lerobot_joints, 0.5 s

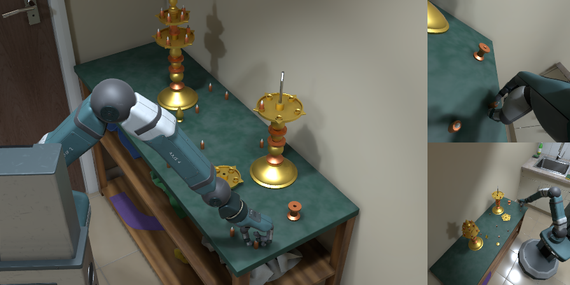R joints 94 34 112 -4 0, 33 -563 25, 0 0 -100, -8 -100 0, 13, tips 15 27 124, 15 66 125, 7 43 74. Torso joints 485. Base. Camera -988 -404 1253, 76 -3 -65, -4 -100 0
{"j1.pos": 94.3, "j2.pos": 34.4, "j3.pos": 112.0, "j4.pos": -3.5, "j5.pos": 0.2, "grip.pos": 13, "thumb_x.pos": 15.0, "thumb_y.pos": 27.2, "thumb_z.pos": 124.1, "index_x.pos": 15.0, "index_y.pos": 66.0, "index_z.pos": 125.0, "middle_x.pos": 6.7, "middle_y.pos": 43.4, "middle_z.pos": 73.9, "t1.pos": 485.2, "forward.pos": 0.0, "left.pos": 0.0, "turn_left.pos": 0.0}

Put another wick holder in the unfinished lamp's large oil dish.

{"j1.pos": 94.2, "j2.pos": 34.7, "j3.pos": 112.0, "j4.pos": -3.8, "j5.pos": 0.2, "grip.pos": 7, "thumb_x.pos": 15.0, "thumb_y.pos": 31.2, "thumb_z.pos": 124.1, "index_x.pos": 15.0, "index_y.pos": 62.0, "index_z.pos": 125.0, "middle_x.pos": 6.6, "middle_y.pos": 43.5, "middle_z.pos": 73.5, "t1.pos": 485.2, "forward.pos": 0.0, "left.pos": 0.0, "turn_left.pos": 0.0}
